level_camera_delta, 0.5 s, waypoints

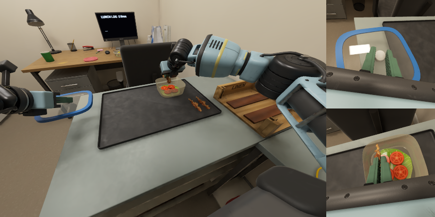R 21 262 583, -23 72 65, 94 0 33, 4. L -368 243 328, 2 59 81, 100 0 -2, 22. Base. Head -22 41. Camera 374, 0 66 75, 100 0 0

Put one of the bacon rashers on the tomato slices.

R497501504501500500503 L500500499500500500492 B500500500
